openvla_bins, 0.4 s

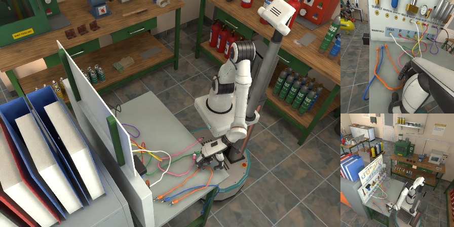R 221 319 1559, -3 88 48, -100 -4 1, 28, tips 23 32 155, 23 101 156, 8 62 105, -14 57 94, -30 56 84. Base. Camera 1409, 1 -64 -77

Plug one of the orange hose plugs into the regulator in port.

126 113 106 128 128 128 53 128 128 128 128 128 128 128 128 128 128 128 128 128 128 128 128 128 128
